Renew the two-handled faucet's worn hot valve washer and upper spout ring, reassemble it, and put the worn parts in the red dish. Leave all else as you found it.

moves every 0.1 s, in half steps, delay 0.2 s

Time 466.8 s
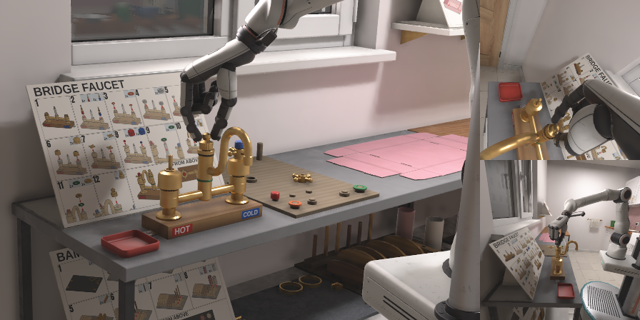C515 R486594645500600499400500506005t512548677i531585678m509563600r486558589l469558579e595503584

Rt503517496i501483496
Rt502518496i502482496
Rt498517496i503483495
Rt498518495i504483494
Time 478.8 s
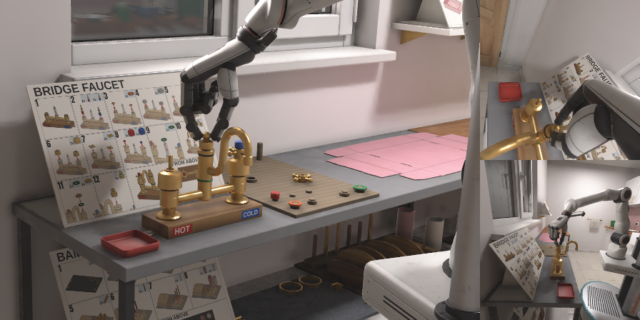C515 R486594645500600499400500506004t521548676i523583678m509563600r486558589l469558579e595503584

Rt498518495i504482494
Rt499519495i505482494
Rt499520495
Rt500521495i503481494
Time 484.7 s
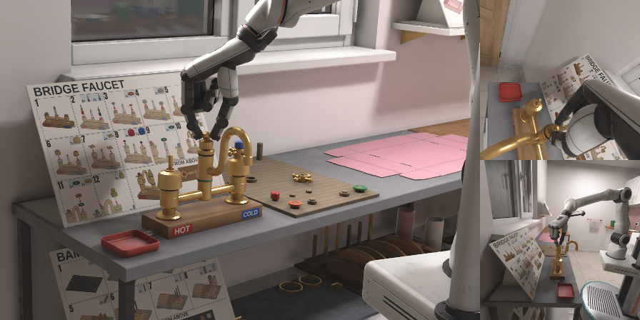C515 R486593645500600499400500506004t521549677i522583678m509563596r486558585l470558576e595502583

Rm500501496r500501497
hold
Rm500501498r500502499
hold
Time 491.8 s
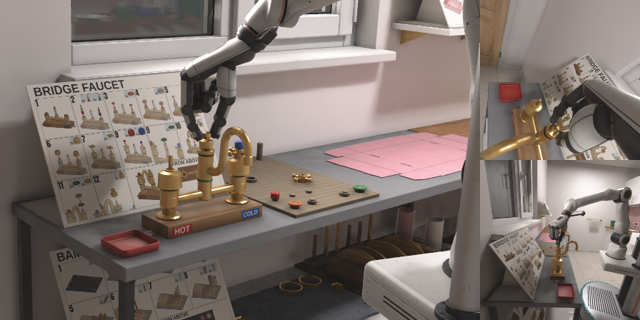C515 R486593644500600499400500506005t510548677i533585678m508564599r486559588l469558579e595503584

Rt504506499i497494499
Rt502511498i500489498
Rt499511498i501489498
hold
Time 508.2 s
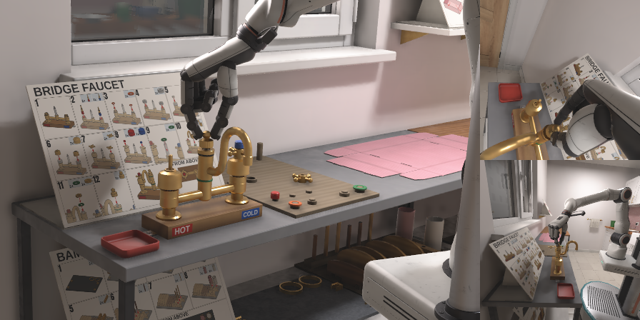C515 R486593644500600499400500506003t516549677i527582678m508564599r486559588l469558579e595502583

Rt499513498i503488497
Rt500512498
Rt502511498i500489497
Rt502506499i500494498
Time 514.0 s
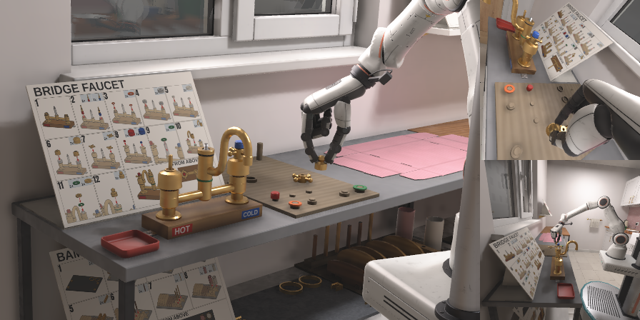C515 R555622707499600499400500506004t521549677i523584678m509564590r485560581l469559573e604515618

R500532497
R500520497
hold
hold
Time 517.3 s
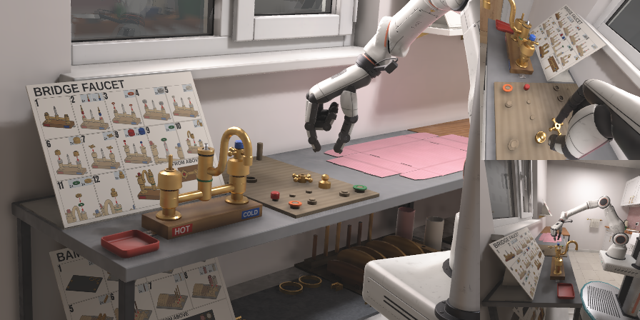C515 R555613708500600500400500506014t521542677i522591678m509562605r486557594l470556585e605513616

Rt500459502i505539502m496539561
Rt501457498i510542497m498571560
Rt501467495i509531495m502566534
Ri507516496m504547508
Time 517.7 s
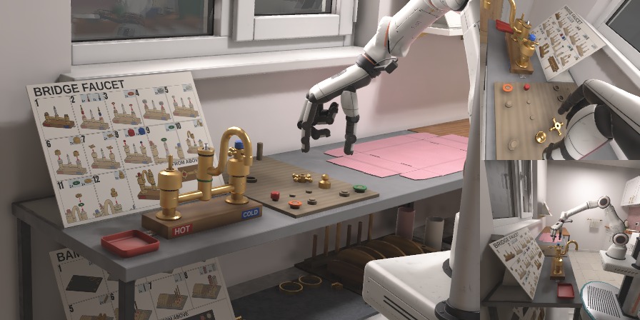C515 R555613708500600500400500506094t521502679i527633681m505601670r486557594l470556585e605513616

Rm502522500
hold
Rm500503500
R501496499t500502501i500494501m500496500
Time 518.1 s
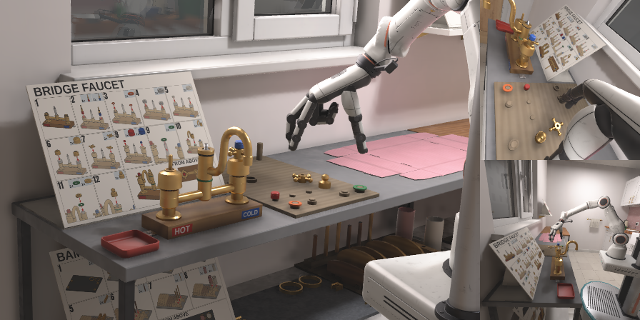C515 R555613708500600500400500506137t522485675i534648677m509649678r486557594l470556585e605513616

R501484499t500508501i500488501m500490500
R499470496t500512501i500486500m500488500
R488454487t500513501i500488500m500488500
R473448474i500488500m500488500
R449452457i500487500m500488500
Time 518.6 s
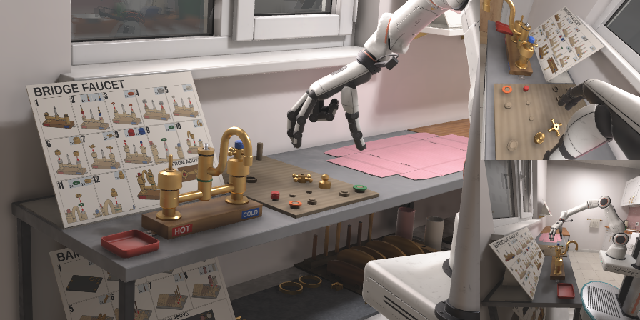C515 R555609707500600500400500506121t522494677i534633678m509638678r486557594l470556585e605512613

R433464442t500503498i500488500m500488500
R425468434t500509499i500488500m500488500
R425468434t500511500i500488500m500488500
R425468434t500512500i500488500m500488500
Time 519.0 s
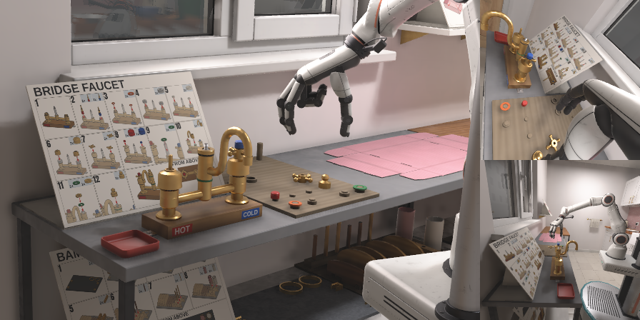C515 R543600698500600500400500506096t522503677i534618678m509621678r486557594l470556585e602508604

R425470434t500512500i500488500m500488500
R425470434t500511500i500495500m500488500
R426470435t500511500i500495500m500495500
R426474429t500511500m500495500
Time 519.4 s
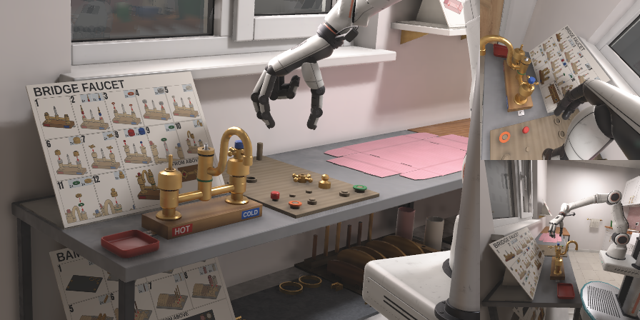C515 R528594686501600500400501506068t522516677i534603678m509607678r486557594l470556585e601505597

R430480428t500511500
R429486424t500503499i500497499m500496499r500500499l500500499
R432490424t501516496i499490498m500490497r500501496l500500497
R433496420t500503500i500500501m501500500r500501500l500499500
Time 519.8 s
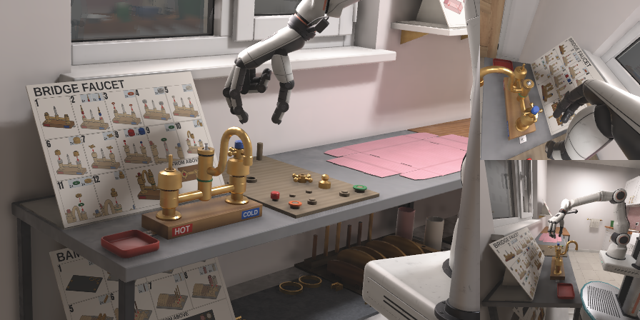C515 R509589669501600500400501506046t522532677i534598678m509599678r486557594l470556585e599503589

R435500421t500510499i499497500m500497500r500500499l501500499
R438506424t499495502i500505501m500505502r500500502l501500502
R442516429l500500501
R463538455r500500501
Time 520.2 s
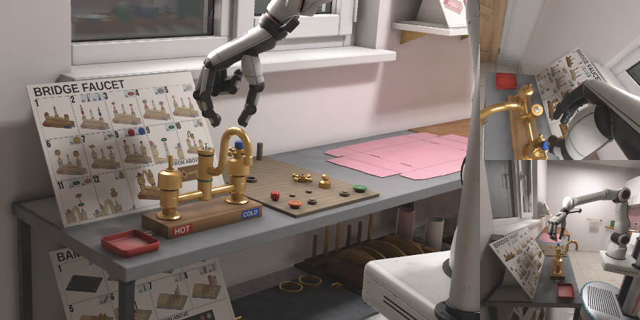C515 R493589653501600500400501506032t522541675i533594678m509594677r486557592l470555583e597502584

R485556478
R499550496
R503532500
R504516502
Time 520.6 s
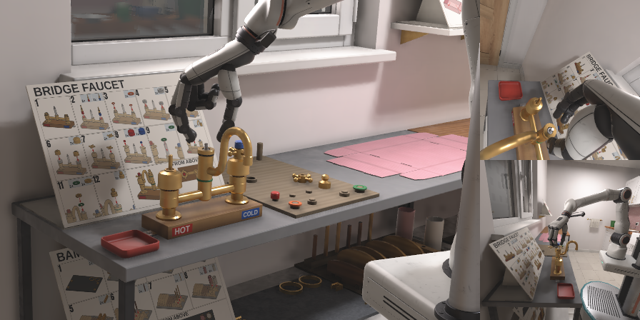C515 R486598644501600500400501506041t521535677i533598678m509598678r486557594l469555584e594503584

hold
R503498500
hold
hold
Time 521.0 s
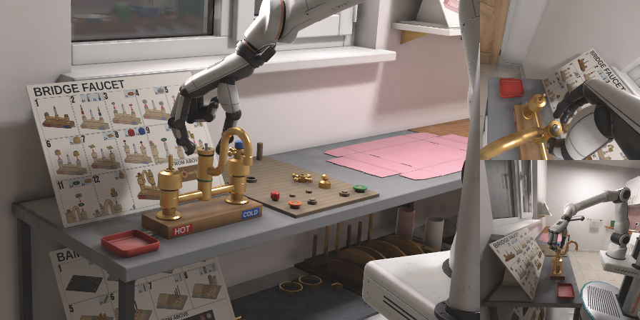C515 R486601645500600500400500506042t521535677i533598678m509598678r486557594l469555584e594503585

hold
hold
R506498500
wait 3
R503498497t500506500i500495500m500495500
R503498494
Rt500505500i500495500m500495500
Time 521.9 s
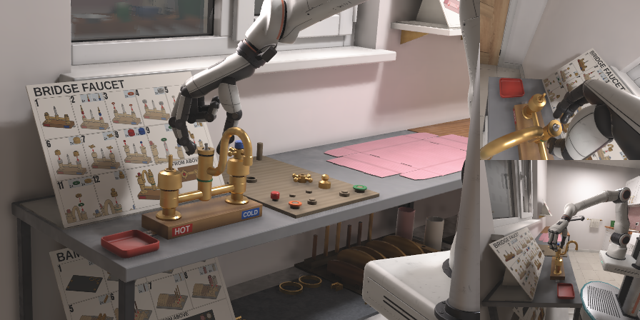C515 R486601645500600500400500506041t521536677i533597678m509598678r486557594l469555584e594503585

Rt500504500i500495500m500495500
Rt500499500i500495500m500495500
Ri500499500m500495500
Rm500494500
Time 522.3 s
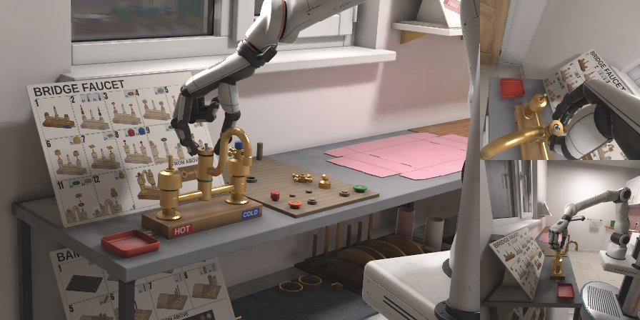C515 R486601644500600500400500506029t521541677i534591679m509590678r486557594l469555584e594503584

Rt501503499i500497499m500499499
Rt501507499i500495499m500498499r500500498l501501499
R504498499r500500496l501501496
Rt500507499m500498499r500500496
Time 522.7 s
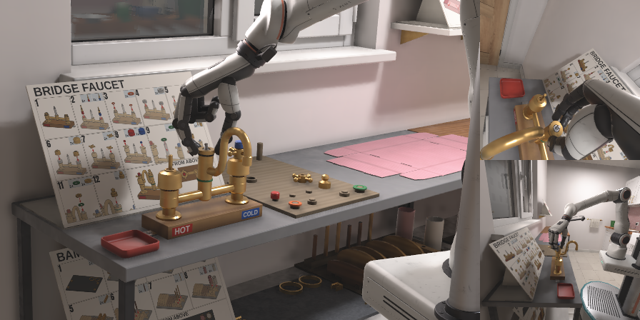C515 R486601644500600500400500506028t521539677i534590678m509588678r486557593l469555584e594503584

Rm500497498r500500496l501501496
Rr500500496l501501497
Rr500500496l500501497
R503496500r500501496l500501497
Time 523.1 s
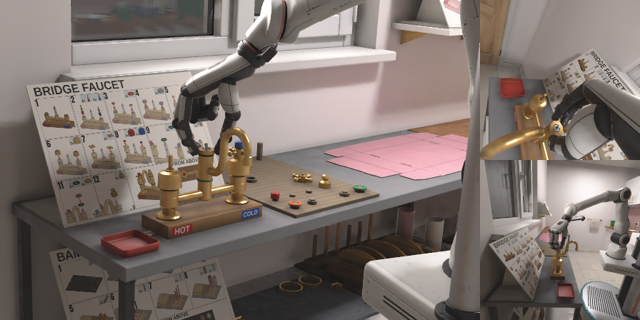C515 R486601644500600500400500506027t521541677i534589678m509588678r486557588l470557580e594503584

R503484500
R503470500i499496499m500497499r499501497l500501497
R507448504
R515436516r499502498
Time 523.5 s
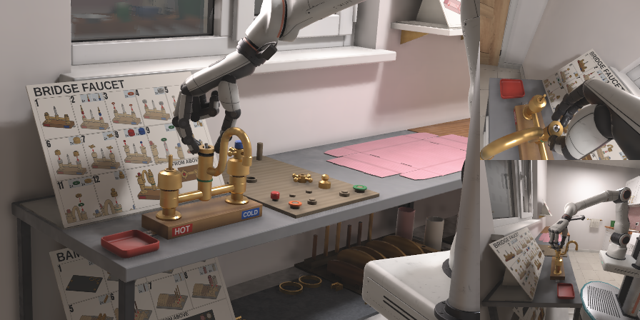C515 R487598644500600500400500506027t521541677i534589678m509588678r486558583l470558575e595503584

R534450545t501507498
R551476570t501508498i499495499r500502499
R561492583t501509498m500496499r500501498l500500499
R562498587r500501498
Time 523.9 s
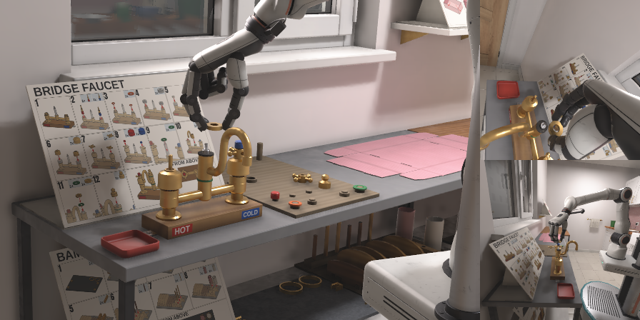C515 R493589653500600500400499506027t521541676i534589678m509588678r486560582l469559574e597502584

R559504587l500501499
R554510587
R545526586
R532544585
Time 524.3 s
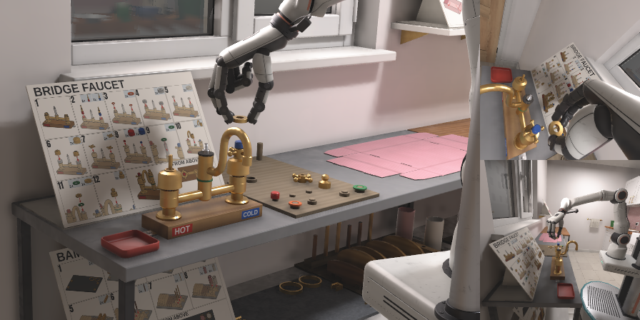C515 R506589671499600500400499506027t521541676i534589679m509588678r486561580l469560573e597504592

R518558581
R509566580
R504568575
R504570575
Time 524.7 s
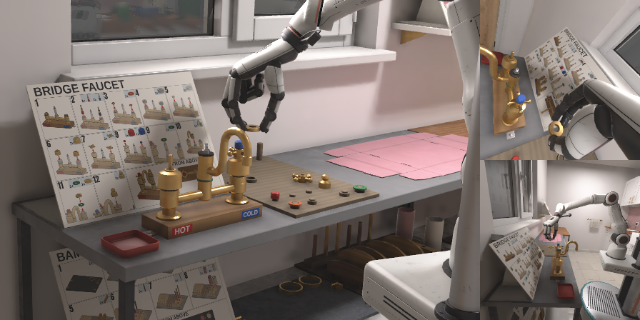C515 R510601689500600499400500505027t521541676i534589679m509588678r486561580l469560573e592511606

R504568575
R505568572
R503568565
R502568555
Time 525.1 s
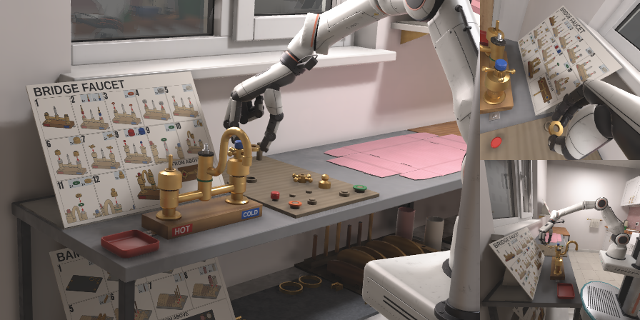C515 R512617706500600498400500505027t521541676i534589679m509588678r486561580l469560573e587522621

R502560531
R501550510
R500532497
R500520497
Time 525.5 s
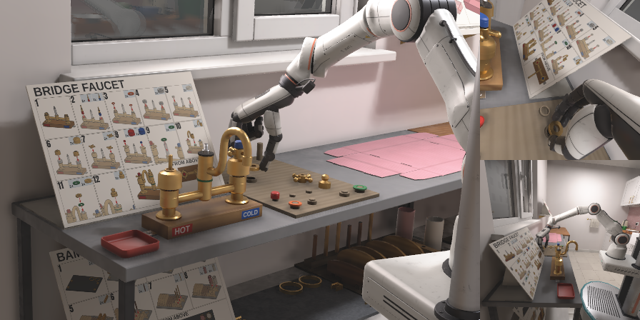C515 R512630714500600499400500505027t521541676i534589679m509588678r486561580l469560573e585530630

hold
hold
R501498499
hold
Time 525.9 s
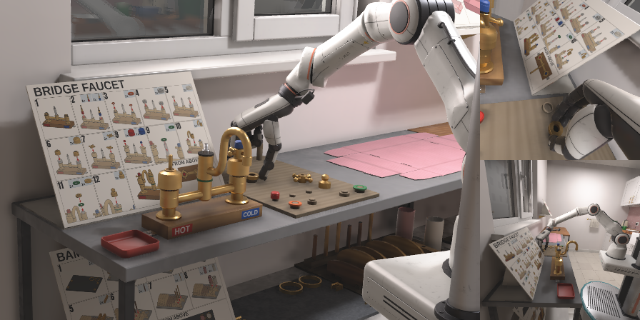C515 R512633714500600500400500506027t521541676i534589679m509588678r486561580l469560573e585531630

hold
hold
hold
R500496497
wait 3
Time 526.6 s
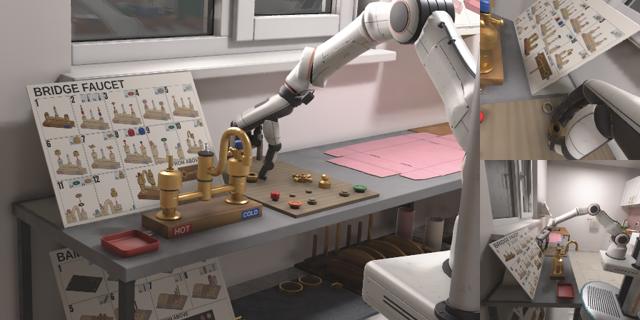C515 R512633713500600500400500506027t521541676i534589679m509588678r486561580l469560573e585530630

R501500499t501504499i500497499m500498499
Rt500501500i500499500m500499500
R501500499t500499500i500501500m500501500
Rt500499500i500502500m500502500
Rt500498500i500503500m500503500
R501496499t500497500i500503500m500503500
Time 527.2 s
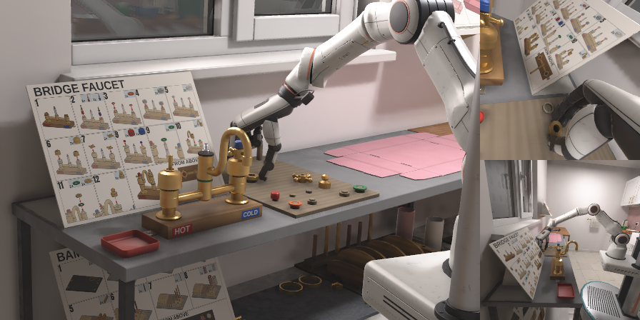C515 R512634713500600500400500506030t521539677i534590679m509589678r486561580l469560573e585531630

R501484499t500492500i500509500m500510500r500499502l501497503
R503468497t500489500i500512500m500513500r500497509l500498504
R502446487t500493500r500499507l501498508
R500432473r500499504l501499505
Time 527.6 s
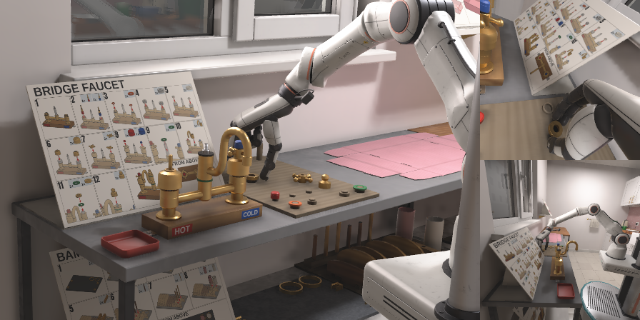C515 R512633713500600500400500506039t521535677i534595679m509594678r486560580l469559573e585530630

R498424450r500500503
R498422431l500500502
R500422421t501501500r500500503l500500502
R498424422r500500503l501500502
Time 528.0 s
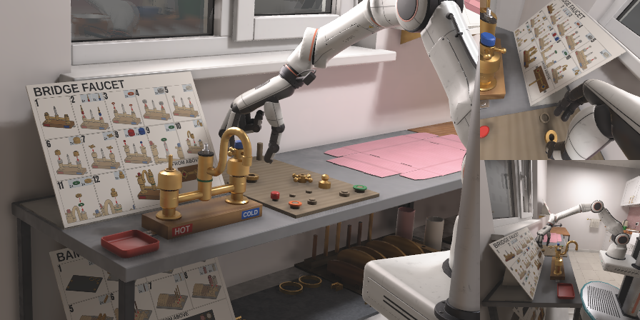C515 R511619708500600500400500506055t521528677i534604679m509604678r486558588l469556580e587523622

R497424421l501500502
R497426421r500499502
R493428416l500499502
R483436415r500499501
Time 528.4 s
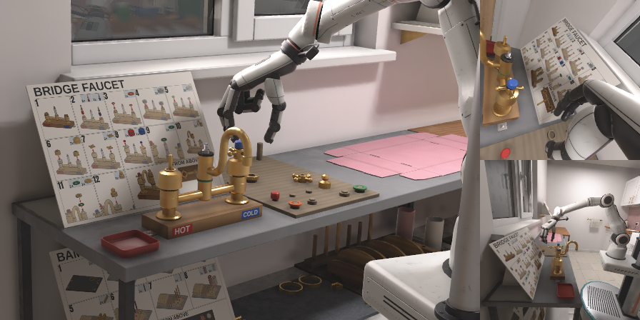C515 R510601689499600501400499506055t521529677i534605679m509604678r486558592l470556583e593509603

R466452411
R454470412
R441486413l501500500
R435494416
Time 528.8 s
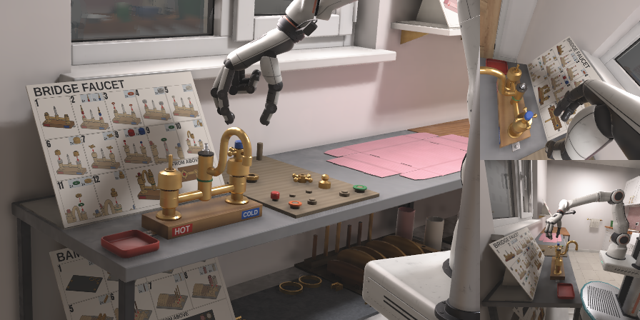C515 R504589670500600501400500506055t521529677i534605679m509604678r486557594l469555585e597504590

R434498417
R434496417
R432498416
R434500417
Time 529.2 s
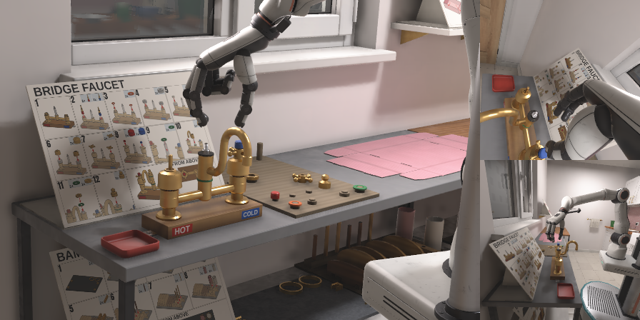C515 R489588653501600500400501506055t521529677i534605679m509604678r486557594l470555585e595503585

R435502418
R439512423
R457546445
R478578471
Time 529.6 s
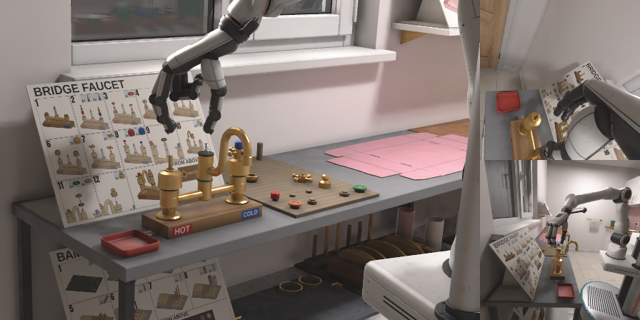C515 R474589635501600500400501506055t521529677i534605679m509604678r486557594l470555585e591503583

R495590491
R501578499
R504556502
R506534503
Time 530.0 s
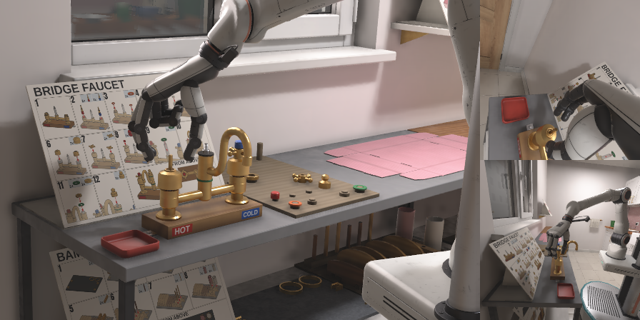C515 R469603629501600500400501506055t521529677i534605679m509604678r486557594l470555585e586505584

R504516502
hold
R503498500
hold
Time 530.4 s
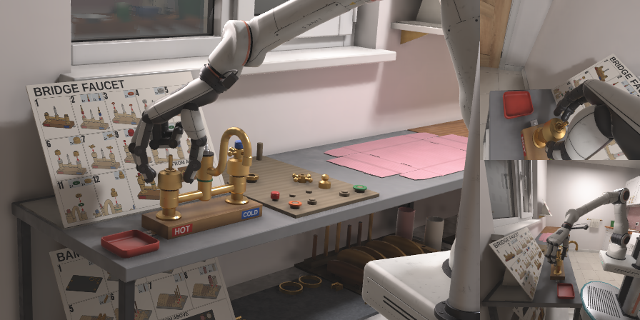C515 R469612630500600500400500506055t521529677i534605679m509604678r486557594l470555585e584506585

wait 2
Rt500505500i500493500m500494500
R504496499
Rt500505500i499492500m500494500
Rt500504500i499492500m500494500
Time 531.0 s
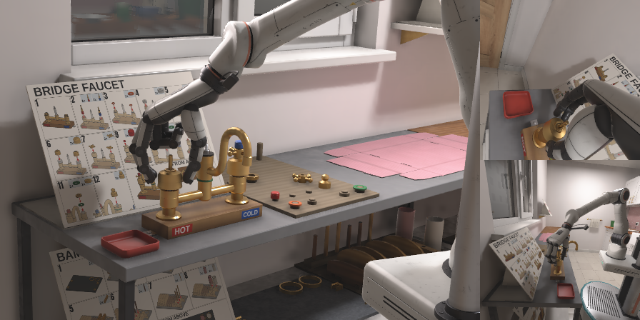C515 R469612630500600500400500506046t522532677i534599679m509600678r486557594l470555585e584506585

Rt500499500i500497499m500494500
Rm500498500
Rt500507499i500494499m500499499r500500499l500500499
Rt501512498i499492499m500497498r500500496l501500496
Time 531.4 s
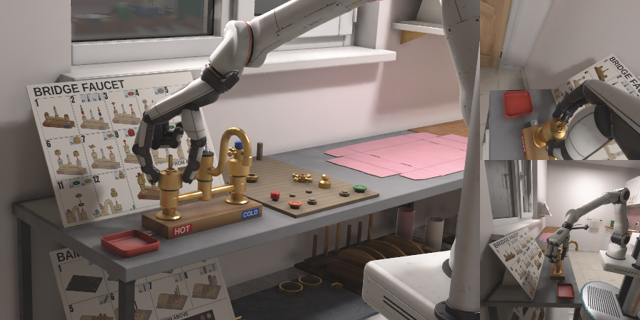C515 R469612630500600500400500506044t521531677i534596678m509595679r486557594l470555585e584506585

Rt501512498
Rr500500496l501501496
Rr500500496l501501496
Rr500500496
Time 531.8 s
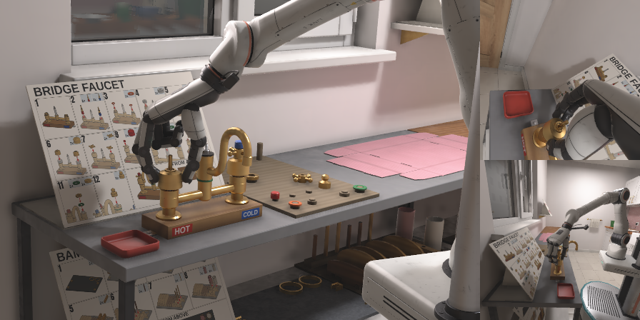C515 R469612630500600500400500506041t521533677i534595679m509595678r486557589l470556581e584506585

R503496500r500501496l500501497
R503484500r500501496l500501497
R503468500
R503442500t502512498i499491498m499496499r499501497l500501497
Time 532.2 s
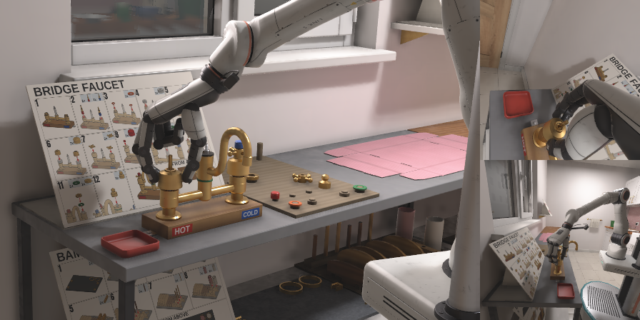C515 R469611630500600500400500506041t521533677i534596679m509595678r486558584l470557576e585506585

R504422502t502510498i499492498r499501497
R511408509t502511498r499502498l500501498
R523412522t502513498i498491498r500502498l500501499
R544440550t502514497r500502499
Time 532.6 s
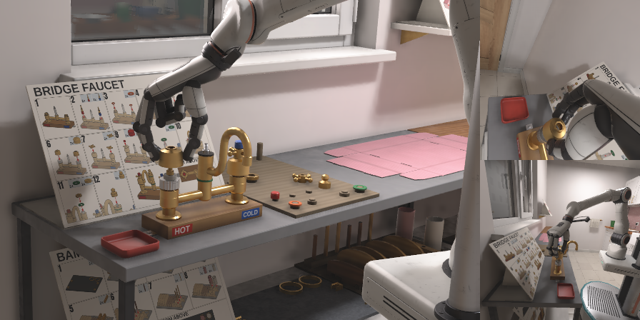C515 R470596630499600500400499506041t521533677i534595679m508594678r486559581l469558573e589504583

R563476573t502515497i498490498m500496499r500502499
R572498583
R573500585t501514497
R573498585
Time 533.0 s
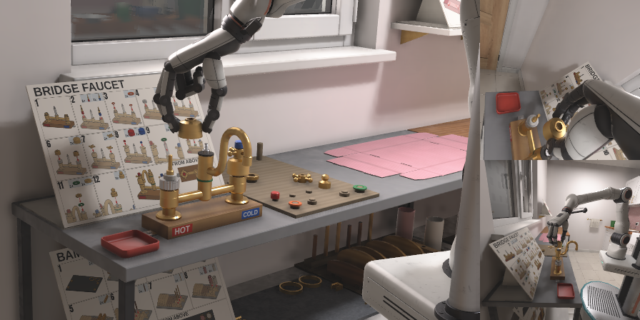C515 R482588644499600500400499506040t521534677i534596679m508594678r486561580l469559573e594503583

R573498585
R573500585
R573502585
R569512583
